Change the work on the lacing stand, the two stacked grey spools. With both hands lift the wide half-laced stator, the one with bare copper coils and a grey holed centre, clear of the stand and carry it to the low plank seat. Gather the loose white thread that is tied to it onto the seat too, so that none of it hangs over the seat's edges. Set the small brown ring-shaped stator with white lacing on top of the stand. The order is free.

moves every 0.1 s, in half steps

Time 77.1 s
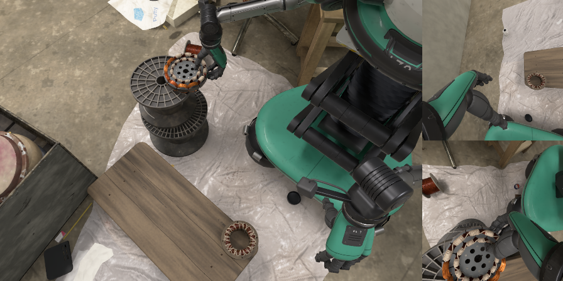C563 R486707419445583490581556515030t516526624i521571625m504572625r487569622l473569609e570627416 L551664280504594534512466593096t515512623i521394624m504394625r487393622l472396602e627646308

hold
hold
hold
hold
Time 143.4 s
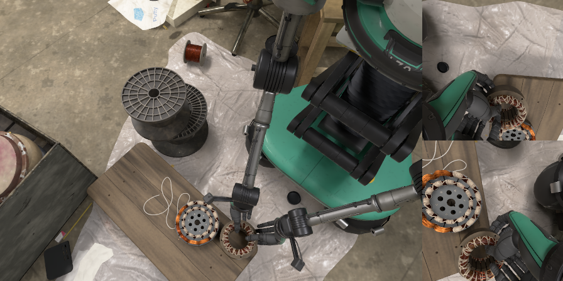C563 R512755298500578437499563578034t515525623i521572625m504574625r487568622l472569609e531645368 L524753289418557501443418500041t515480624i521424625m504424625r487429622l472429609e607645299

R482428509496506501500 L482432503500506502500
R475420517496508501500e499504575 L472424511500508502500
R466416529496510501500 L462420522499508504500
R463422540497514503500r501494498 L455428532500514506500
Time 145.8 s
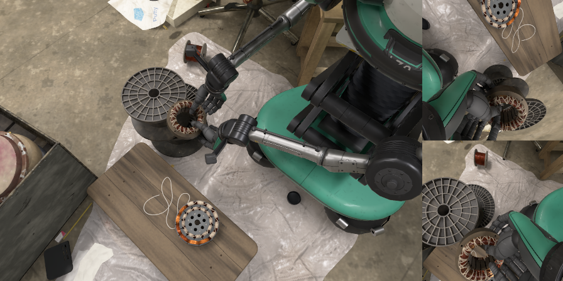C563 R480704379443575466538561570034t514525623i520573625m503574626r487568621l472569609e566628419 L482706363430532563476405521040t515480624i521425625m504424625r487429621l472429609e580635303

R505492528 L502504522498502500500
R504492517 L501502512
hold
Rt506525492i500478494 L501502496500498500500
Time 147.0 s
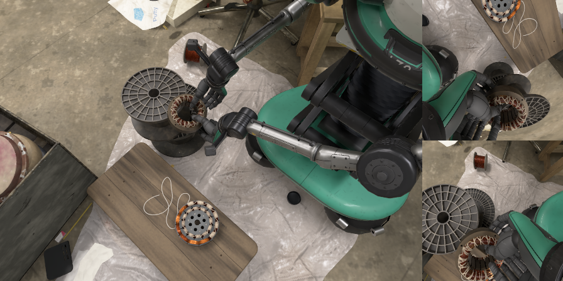C563 R481705383443575466538561570034t515525623i521573625m503574626r487568621l472569609e567626421 L482706368430533564476406522040t515480624i521425625m504425625r487430621l472429609e575632302

R502500501 L500510494
R502500501 L499510494
R502500501 L499510494
R502500501 L499510494
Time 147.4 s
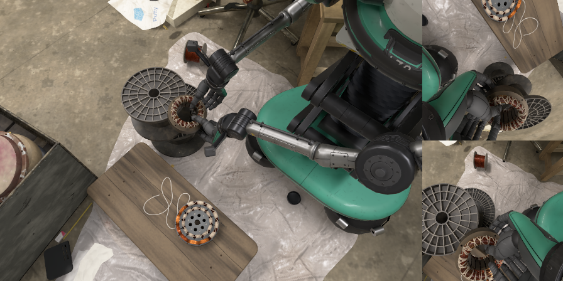C563 R481706383443575466538561570034t515525623i521573625m503574626r487568621l472569609e567626420 L481708368430533564476405522040t515480624i521425625m504425625r487430621l472429609e574631304

R502500500 L500510494e494496500
R502500500
R502500500e495496505 L500504492
hold
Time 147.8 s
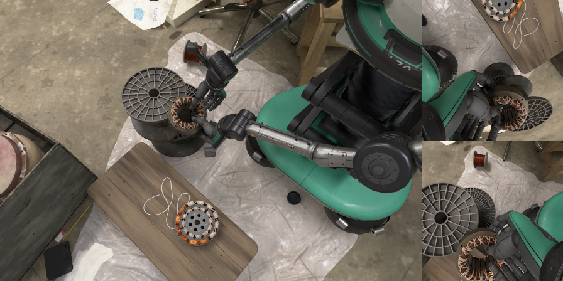C563 R480708383443575466538561570034t515525623i521573625m503574625r487567621l472569609e566627420 L481709368430533564476406522040t515480624i521425625m504425625r487430621l472429609e573631304

R502494501
R504490501498500500500 L502498500500500500500
hold
R502492500t505524494m501485495
Lt501470491i499519495
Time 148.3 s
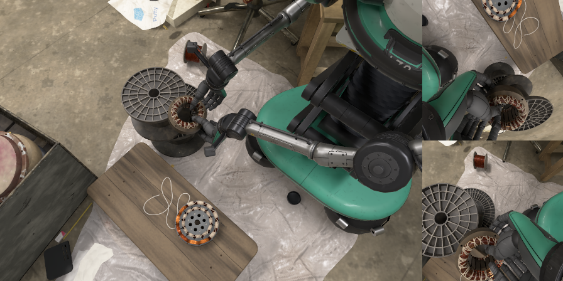C563 R480707383443575467539560570034t515525623i521573625m503574625r487568621l472569609e566627421 L482708368431533564476406522040t516480624i521425625m504425625r487430621l472429609e573631304

L500500498
hold
R502494501495500503500 Lt500483496i500511498m500506498r501502500
Lt500498500i500501500m500501500r500501500
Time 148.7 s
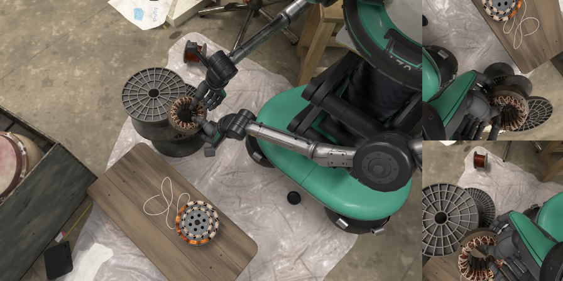C563 R480707383443575466538561570034t515524624i521573625m504574625r487568621l472569609e566627421 L481709368431533564475406522040t516480624i521425625m504425625r487430621l472429609e573631304

R504494501 Lt500501500i500499500m500499500r500499500l500499500
Lt500501500i500498500m500498500r500498500l500498500
Lt500501500i500498500m500498500r500497500l500497500
Lt500501500i500497500m500497500r500497500l500496500
Lt500508500i500492500m500493500r500488500l500489500
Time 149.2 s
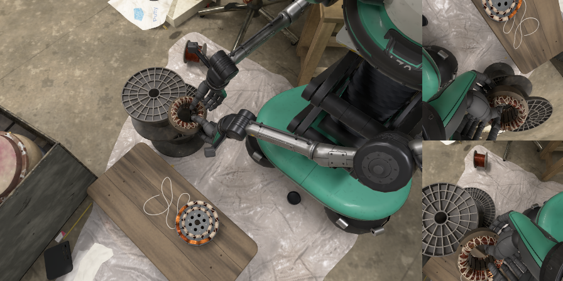C563 R481707383443575466538561570034t516524624i521573625m504574625r487567621l472569609e566626421 L481709368431533564476406522047t515484624i521422625m504422626r487427621l472426609e573631304

Lt500515500i500488500m500488500r501485500l501485500
Lt500513500r501484500l501486499
Lt500507500i500494500r500491500l501493499
Ll500496499
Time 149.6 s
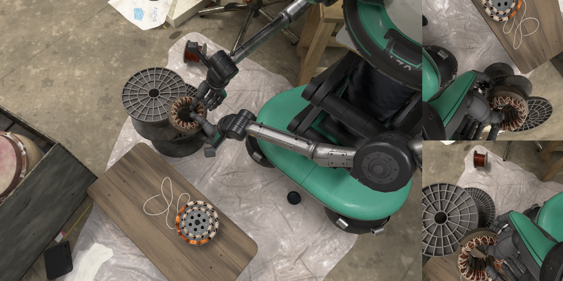C563 R481707383443575466538561570034t516524624i521573625m504574625r487567621l472569609e566626421 L481709368430533564476406522072t515497624i521410626m503410626r488410622l473410609e573631304

hold
hold
R500494500
hold
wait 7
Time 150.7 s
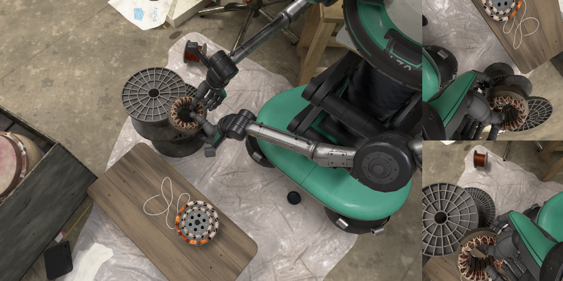C563 R480707383443575466538561570034t516524624i521573625m504574625r487567621l472569609e566626421 L481709368430533564476406522072t515497624i521410626m503410626r487409622l472408608e573631304

R500494502496500499500 L505496495
R499492502493500498500 L515492486e521516476
R495488505490498494500 L527486475e542528462
R492486510487496491500 L536480464e559536456
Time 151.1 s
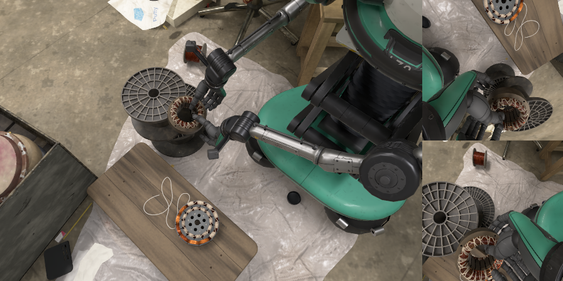C563 R480707384445575464540562568034t515524624i521573625m504574625r487567621l472569609e565626422 L484707365431533564475406522072t515497624i521410626m503410626r487409622l472408608e578634300

R487486514485494489500 L544474447e572536451
R484486517482494486500 L553468433497498497500e576528441
R478490518482494486500 L557466424494498493500e579522447
R476490521484494487500 L556466420491496490500e581522469
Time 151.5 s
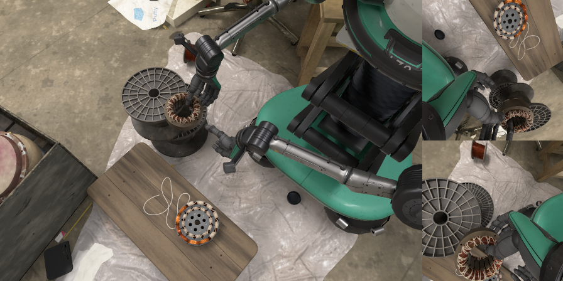C563 R477706386455576454543564564034t516524624i521573625m504574625r488567621l472569609e559625427 L495701352431537562472407524072t515497624i521410626m503410626r487409622l472408608e593640289

R475490523487494491500 L555468418488494486500e579520486
R472492526490496492500t502524493m500485494 L555468416486494485500e565510479
R471494524 L555468416488494486500
R473494523 L553466416488494486500e553502474
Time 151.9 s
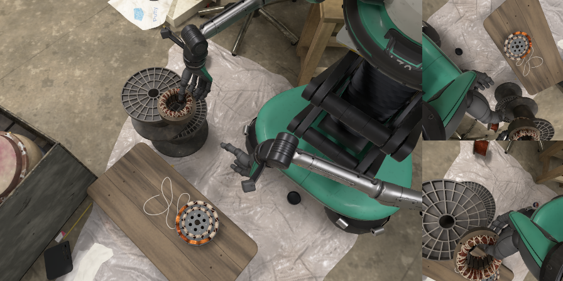C563 R472705391461576448546565561034t517525624i521573625m503573625r488566621l472569609e552624430 L507695333433549556462413531072t515497624i521410626m503410626r487409622l472408608e607642283

R477494522496500501500 L547470426489494488500e551506497
R482494517t500524493i499477493 L539478443491496490500e542508510
R486494512 L525486462494498493500e528504511
L512492482
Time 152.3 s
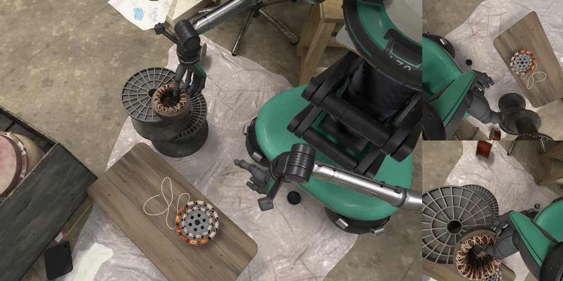C563 R468705394462576448546565561033t517525624i521573625m503573625r488566621l472569609e549624431 L515691320435557550455418535072t515497624i521410626m503410626r487409622l472408608e616643283

R499494502
hold
Rr501498500
R497494505t499523493
R490494511
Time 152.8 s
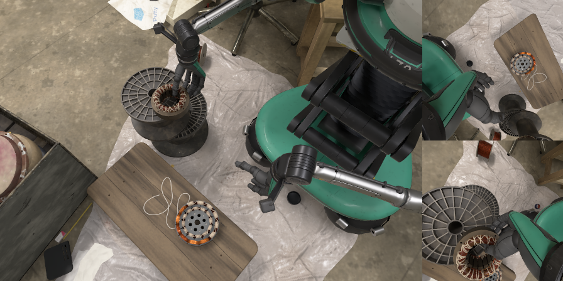C563 R467705395462576448546565561034t517525624i521573625m503574625r488566621l472569609e549624431 L515691320435558550454418535072t515497624i521410626m503410626r487409622l472408608e617643283

R480494520
R472494526
R465494532
R463494532
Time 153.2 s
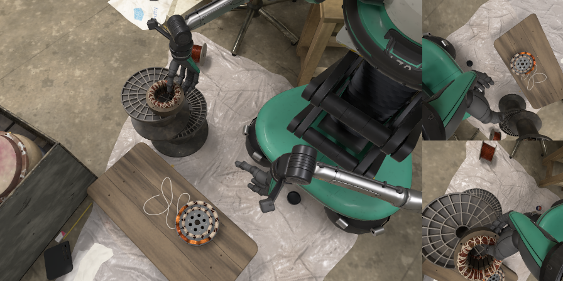C563 R462705399462576448546565561034t516524623i521573625m503573625r488566621l472569609e545624431 L515691320435558550454418535072t515497624i521410626m503410626r487409622l472408608e617643283

R461494535
R461494535
R467494531
R475494523
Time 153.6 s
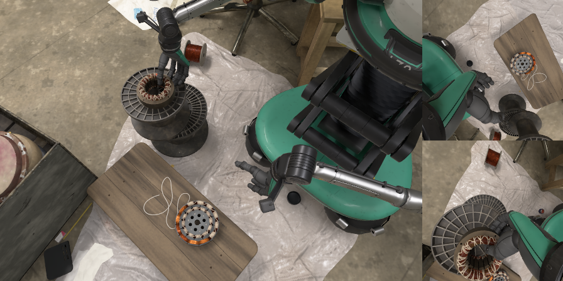C563 R454705406462576447546565561034t516524623i521573625m503573625r488566621l472569609e539625432 L515691320435558550454418535072t515497624i521410626m503410626r487409622l472408608e617643283

R485494514
R492496508499500504500
hold
hold
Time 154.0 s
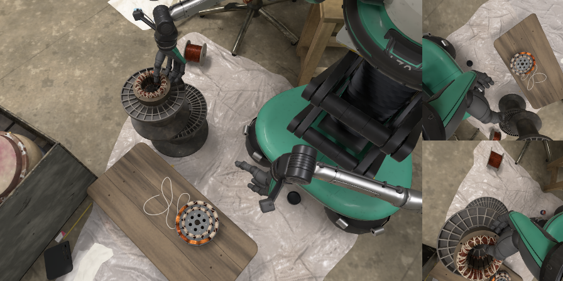C563 R451705408462576448545565561034t516524623i521573625m503573625r488566621l472569609e537625432 L515691320435558550454418535072t515497624i521410626m503410626r487409622l472408608e617643283

R502496501
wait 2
R500500500t499513497i500488497m501492497r500499500
Rt500501500i500499500m500499500r500499500
Rt500499500i500501500m500501500r500501500l500501500
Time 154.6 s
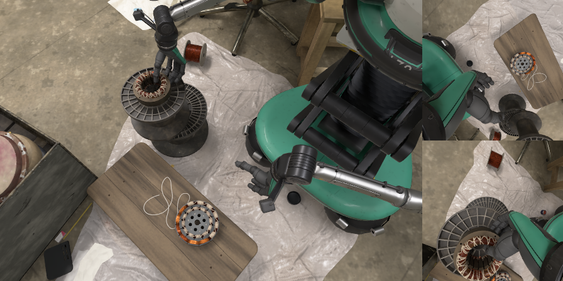C563 R451706408461576447545565561037t516522624i521573625m503574625r488566621l472569609e537625432 L515691320435558550454418535072t515497624i521410626m503410626r487409622l472408608e617643283

Ri500502500m500502500r500502500l500502500
Rt500499500i500502500m500502500r500503500l500503500
Rt500499500i500502500m500502500r500504500l500504500
Rt500492500i500508500m500508500r501508501l500512500
Rt499486500i500510500m501510500r500515501l501514501
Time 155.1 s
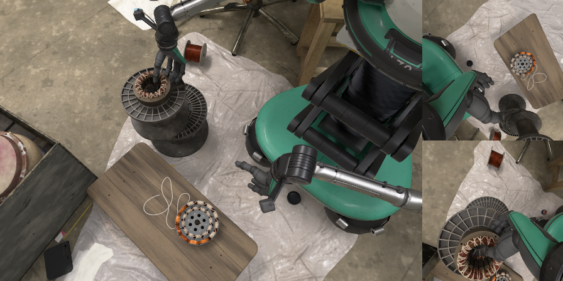C563 R451705408461575447545566560044t516519624i521577625m503578625r488571621l472574609e538625432 L515691320435558550454418535072t515497624i521410626m503410626r487409622l472408608e617643283

Rt499485500m501508500r500514501
Rt499493500m501505500r499510500l501504500
Rt500499500i500504500m501504500l500503499 L500500500
hold
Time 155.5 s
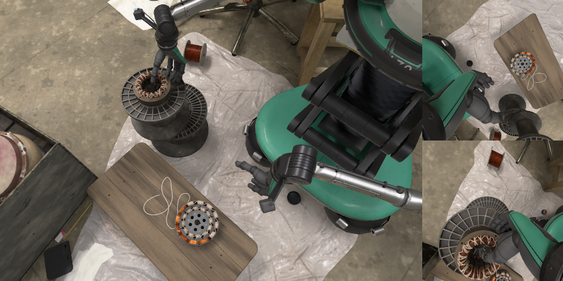C563 R451705408460575447545566560062t515506624i521583625m504584625r488585622l473585610e538625432 L515691320435558550454418535072t515497624i521410626m503410626r487409622l472408608e617643283

Ri500504500m501504501
Ri500504500
Ri500505500m500504501
hold
R502500501
Ri501505500m500505501
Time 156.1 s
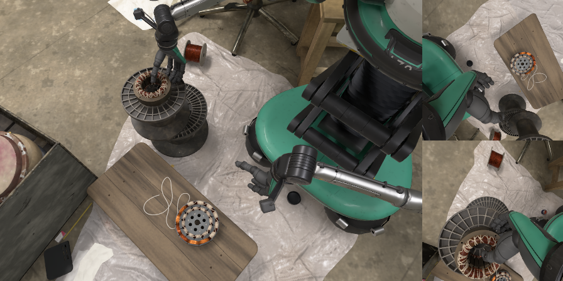C563 R451705408461575447545566560062t515508624i521584625m504585625r487586622l472588609e538625432 L515691320435558550454418535072t515497624i521410626m503410626r487409622l472408608e617643284

R503498503i501505500
R503496503m500504500
R505494503
R505488503e502490510
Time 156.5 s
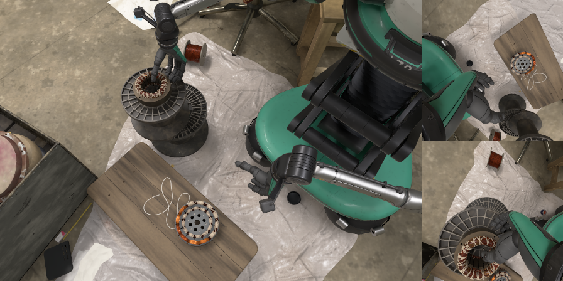C563 R452704409461575447545566560066t515508624i522588625m504589626r487586622l472588609e539624432 L515691320435558550454418535072t515497624i521410626m503410626r487409622l472408608e617643283

R503472503i499500500m500498500
R500454502i499497500m500497500
R502438501m500497500
R502428500i500497500
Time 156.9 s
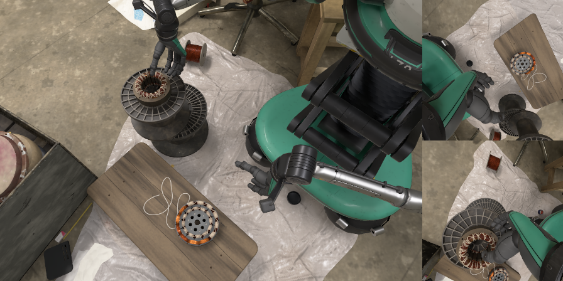C563 R452695409460575447545566560064t515508624i521587625m504587626r487586622l472588609e541621435 L515691320435558550454418535072t515497624i521410626m503410626r487409622l472408608e617643283

R500438500
R500466500
hold
hold
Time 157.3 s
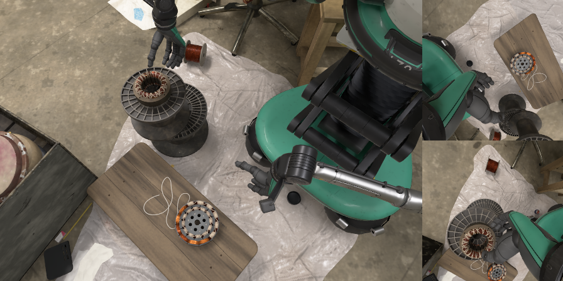C563 R452687409461575447545566560063t515508624i521585625m504586626r487586622l472588609e542619437 L515691320435558550454418535072t515497624i521410626m503410626r487409622l472408608e617643283

R494498493502484500500t500504501i500498500m500498500r500498500l500497500
R489496488504464501500t500509501i500492500m500492500r500492500l500491500
R485492481508444500500t500513500i500488500m500488500r500488500l500487500e460474521
R481490474511428501500t500511500i500488500m500488500r500488500l500488500e448466524
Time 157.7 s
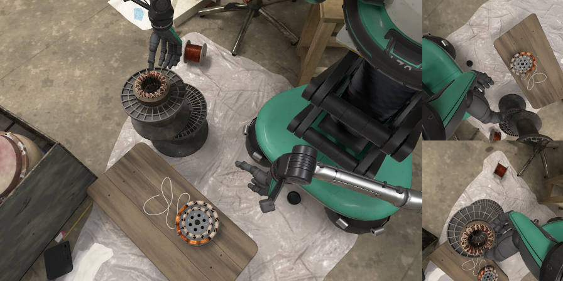C563 R451686407474577442529564571049t515515625i521578625m504579626r487579622l472579609e537616439 L515691320435558550454418535072t515497624i521410626m503410626r487409622l472408608e617643283

R478488471511420503500t500510500i500488500m500487500r500488500l500493500
R478488469509420502500t500508500i500495500m500494500r500494500l500495500
R478488469509420502500t500503500i500495500m500495500r500495500l500496500
R477490467511418503500i500499500
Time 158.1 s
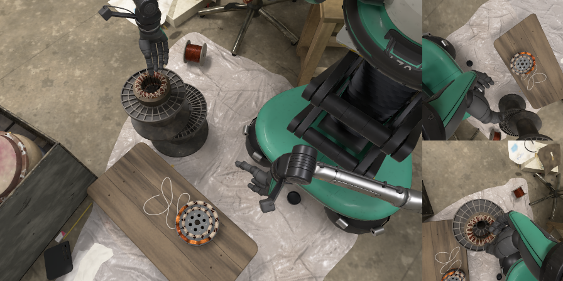C563 R447684400508581442483559579028t515525625i521568626m504568626r487568622l472571609e525610442 L515691320435558550454418535072t515497624i521410626m503410626r487409622l472408608e617643283

R477490467511418503500t500505499i500495499m500496499e439466503
R479490466511420503500t500502500i500499500m500499500e438464499
R480492464511420501500t500505499i500497499m500498499
R480494464509420502500t500499500i500501500m500501500
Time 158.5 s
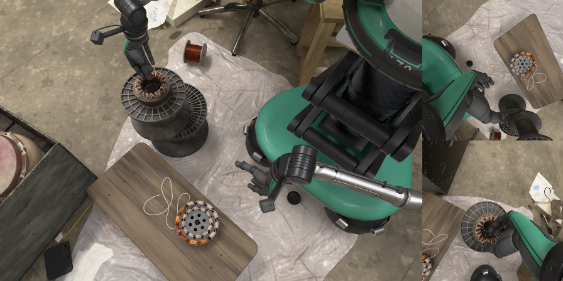C563 R444683394536585462439552560023t515528624i521565625m504566625r487567622l472569609e511603441 L515691320435558550454418535072t515497624i521410626m503410626r487409622l472408608e617643283

R479496460505420503500
R479500458503420503500
R478502456500420502500e438468477
R480506455500420500500e437466473
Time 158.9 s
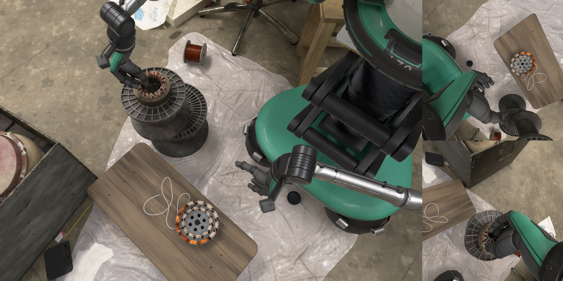C563 R440683386549586490415550517024t515527624i521566625m504566625r487567622l472569609e499597437 L515691320435558550454418535072t515497624i521410626m503410626r487409622l472408608e617643283

R480508454500418500500
R482510453500418502500
R483510457499420502500e451482461
R485516465498420500500e473516466
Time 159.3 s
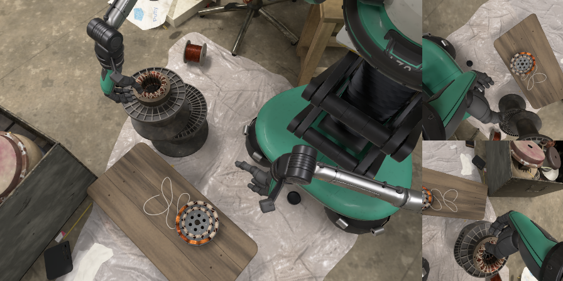C563 R436685378546586520421550466024t515527624i521566625m504566625r487567622l472569609e486591429 L515691320435558550454418535072t515497624i521410626m503410626r487409622l472408608e617643283

R486534469498420500500e493556467
R490554469498422500500
R496566476499432502500
R501568489500446502500
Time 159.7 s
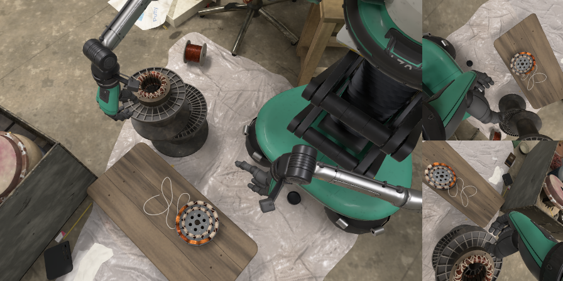C563 R433695373529586541451550429024t515527624i521566625m504566625r487567622l472569609e486604421 L515691320435558550454418535072t515497624i521410626m503410626r487409622l472408608e617643284

R503558497500460502500
R502542500499472502500
R502520500498486500500
hold
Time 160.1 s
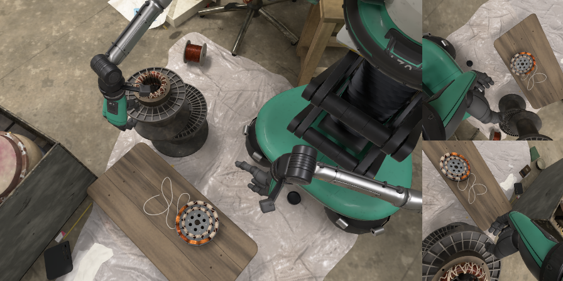C563 R433704372519587546467550420024t515527624i521566625m504566625r487567622l472569609e487611417 L515691320435558550454418535072t515497624i521410626m503410626r487409622l472408608e617643284

R500500500
R500500500500500502500
hold
hold
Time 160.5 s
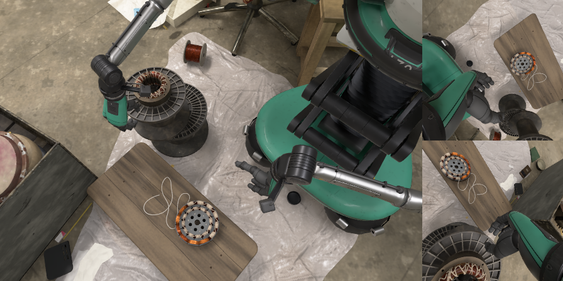C563 R433704372519587546467550420024t515527624i521566625m504566625r487567622l472569609e487611417 L515691320435558550454418535072t515497624i521410626m503410626r487409622l472408608e617643284

hold
hold
R500510502
R501520504
R503526503
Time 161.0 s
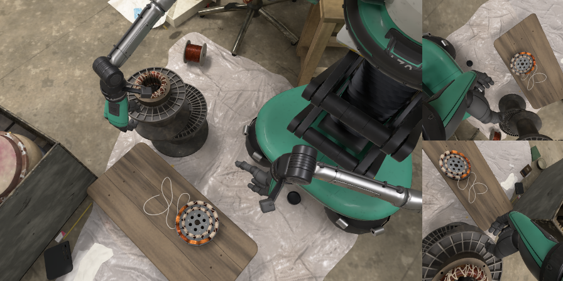C563 R433707373519587546467550420024t515527624i521566625m504566625r487567622l472569609e487612416 L515691320435558550454418535072t515497624i521410626m503410626r487409622l472408608e617643284

R503524503
R504520507
R503512514
R505506513
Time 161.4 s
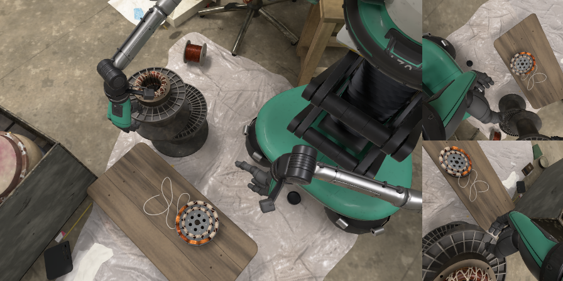C563 R434711375519587546467550420024t515527624i521566625m504566625r487567622l472569609e488614415 L515691320435558550454418535072t515497624i521410626m503410626r487409622l472408608e617643284

R505502513
R506500515
R507498521
R510500524
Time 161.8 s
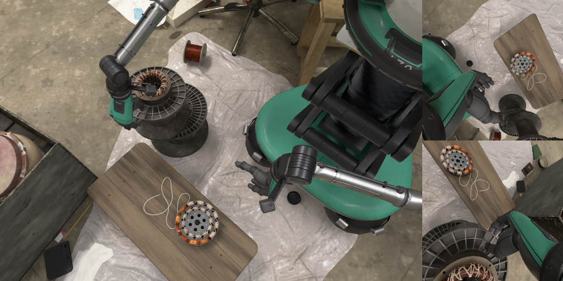C563 R435711377518587546467549420026t515527624i521567625m504568625r487567622l472569609e489613418 L515691320435557550454418535072t515497624i521410626m503410626r487409622l472408608e617643284

R513502526
R513504528m500497499
R511504528i500498500
R513504528
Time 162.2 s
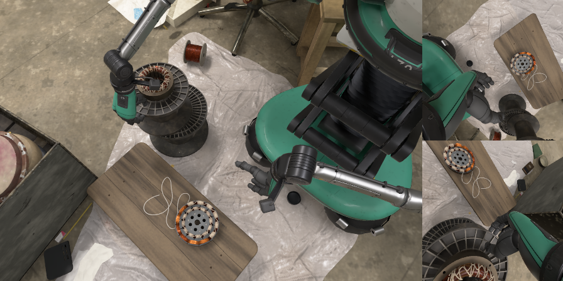C563 R437711382518587546466549420026t515527624i521567625m504568625r487567622l472569609e490610421 L515691320435558550454418535072t515497624i521410626m503410626r487409622l472408608e617643284

R513502528m499496500
R512502530i500498500
R511502528
R510502522m500496499
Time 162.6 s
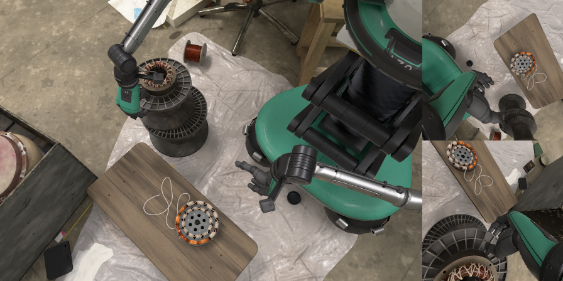C563 R439711387518587546467549420025t515527624i521567625m503567626r487567622l472569609e490607424 L515691320435558550454418535072t515497624i521410626m503410626r487409622l472408608e617643284

R508502516i500498500m501496499
R504502509i500498500
R504502507
hold
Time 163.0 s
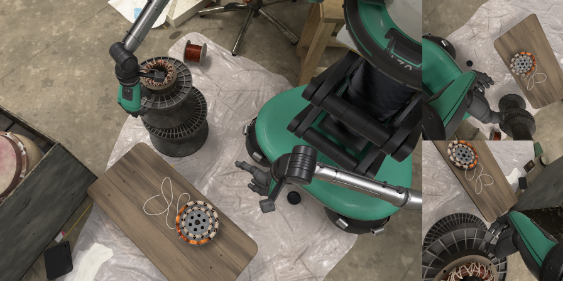C563 R439711388518587546467549420025t515527624i521566626m504567626r487567622l472569609e491606425 L515691320435558550454418535072t515497624i521410626m503410626r487409622l472408608e617643284

hold
hold
hold
R498494492t500498500i500501499m500499499r500503500l500502500
R495484481t500492500i500508499m501506499r500509500l500508500
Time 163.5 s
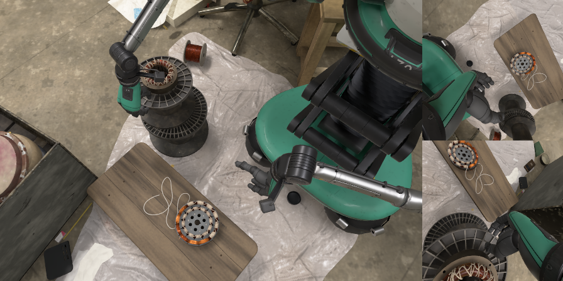C563 R439711388518587546467550420024t515527624i521566626m504566625r487567622l472569609e490606425 L515691320435558550454418535072t515497624i521410626m503410626r487409622l472408608e617643284

R495466472498500500500t500487500i500516499m501513499r500511500l501511500
R496446470496500501500t500485500i500517500m500516500r500512500l500515500
R501426473492500502500t500489500m499513500r500511500
R508412473489500505500
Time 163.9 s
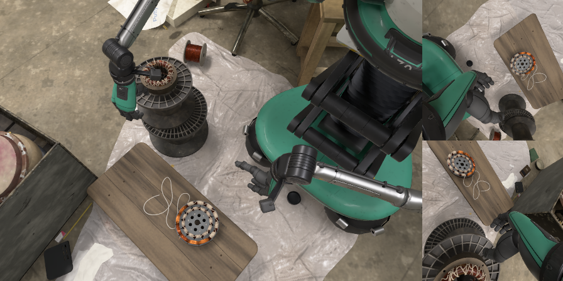C563 R439700382517588544466547418055t515512624i521583625m504581625r487581622l472585609e488599427 L515691320435558550454418535072t515497624i521410626m503410626r487409622l472408608e617643284

R515416469488500503500e485414522
R518426464490500501500e515472525
R521432462490502502500e544520534 L500500500
R528430456487506505500e552530534
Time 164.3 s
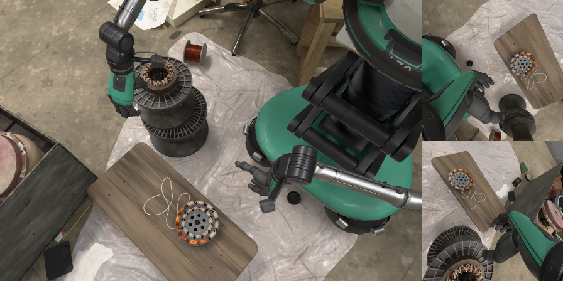C563 R442684374515592536465539415060t515510624i521584625m504584625r487585622l472587609e490591433 L515691320435558550454418535072t515497624i521410626m503410626r487409622l472408608e617643283

R536430447484508508500e547522529
R539432443484508508500
R538438445485508506500
R533446450486508503500
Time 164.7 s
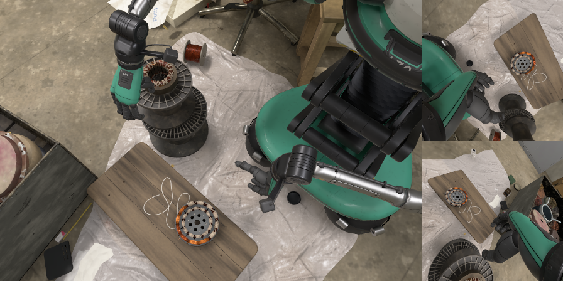C563 R450670362511596525458527413060t515510624i521584625m504584625r487585622l472587609e499595438 L515691320435558550454418535072t515497624i521410626m503410626r487409622l472408608e617644284

R527458462490506502500
R520468472493504504500
R512478482
R506490492498500500500
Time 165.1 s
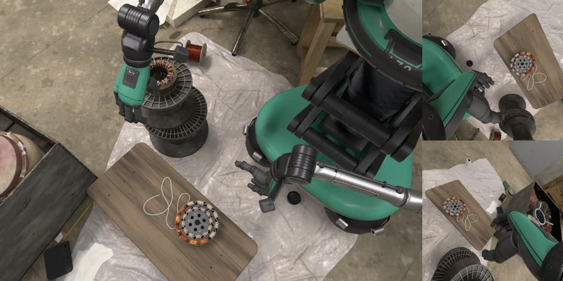C563 R454663355509598519455521413060t515510624i521584625m504584625r487585622l472587609e501596439 L515691320435558550454418535072t515497624i521410626m503410626r487409622l472408608e617644284

R501498498
hold
hold
hold
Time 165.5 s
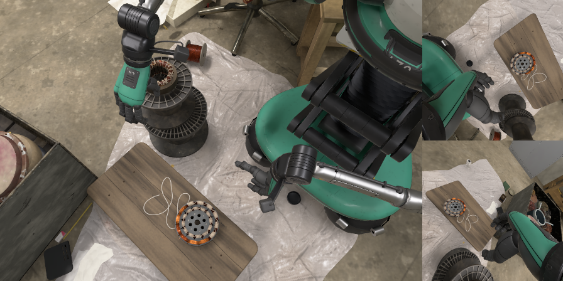C563 R454663355509598519455521413060t515510624i521584625m504584625r487585622l472587609e501596439 L515691320435558550454418535072t515497624i521410626m503410626r487409622l472408608e617644284

hold
hold
hold
hold
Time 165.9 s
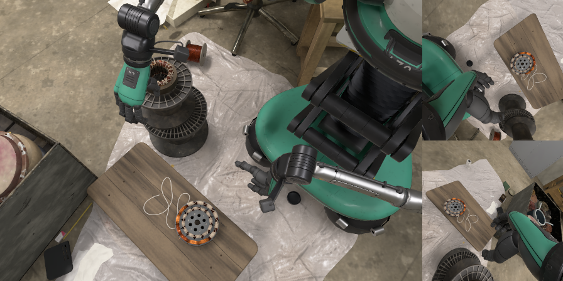C563 R454663355509598519455521413060t515510624i521584625m504584625r487585622l472587609e501596439 L515691320435558550454418535072t515497624i521410626m503410626r487409622l472408608e617644284

done
